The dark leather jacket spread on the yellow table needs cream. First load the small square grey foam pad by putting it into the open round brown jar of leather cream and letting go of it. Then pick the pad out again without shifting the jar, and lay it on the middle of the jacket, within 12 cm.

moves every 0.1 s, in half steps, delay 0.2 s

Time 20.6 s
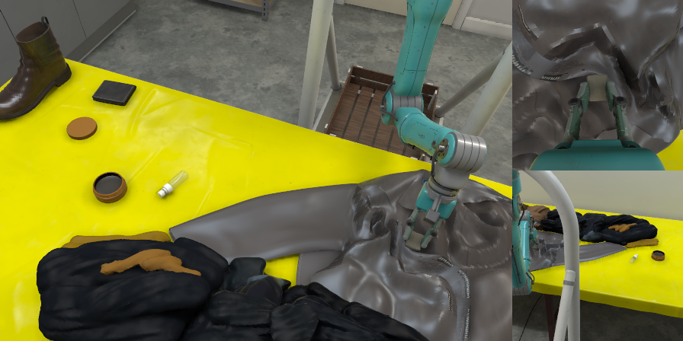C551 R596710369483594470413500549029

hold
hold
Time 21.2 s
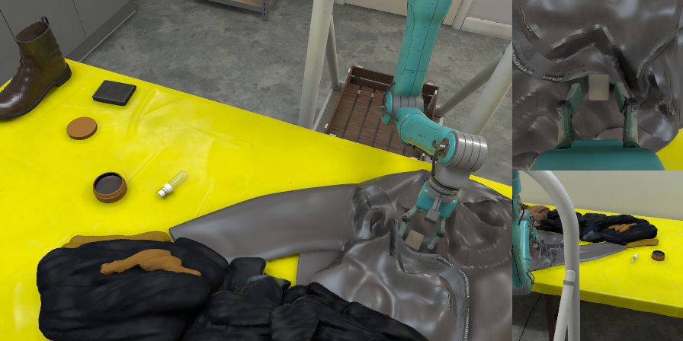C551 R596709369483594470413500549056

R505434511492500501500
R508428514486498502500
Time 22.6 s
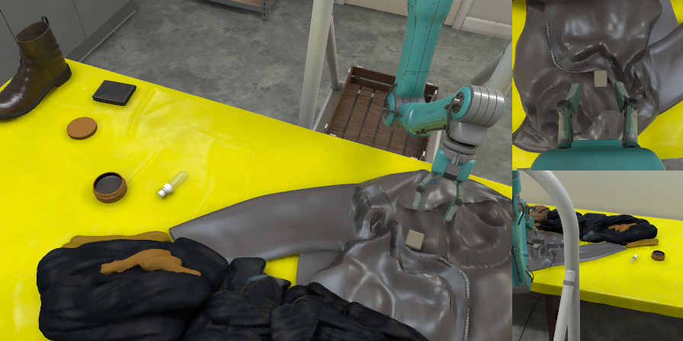C551 R598686373482588457412505547056

hold
hold
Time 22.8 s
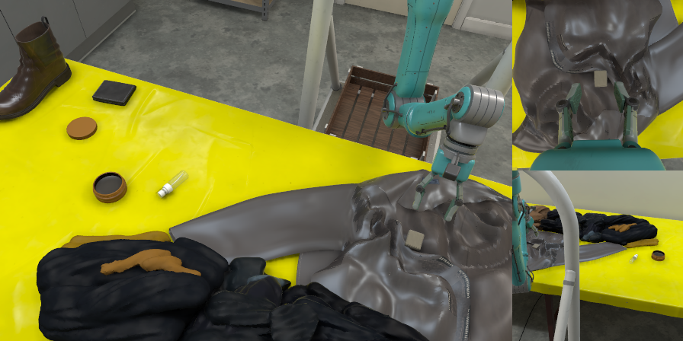C551 R598686373482588457412505547056

done
